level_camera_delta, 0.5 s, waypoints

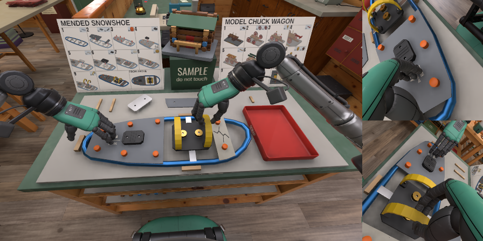R 85 339 276, 0 100 -1, -100 0 -5, 16, tips 15 31 124, 23 62 125, 7 62 125, -9 41 57, -21 40 52. L -286 397 243, -21 98 0, -98 -21 -6, 96, tips 15 12 123, 21 -106 124, 4 -103 124, -13 -107 122, -28 -104 102. Base. Head -3 43. Camera 1277, 1 78 63, 100 -1 0

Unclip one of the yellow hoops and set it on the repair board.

R530470510500500500486t501512496i499495498m499494498r499502499l500500500 L497517500498499507500i500499500m494477496 B500500500 E497499
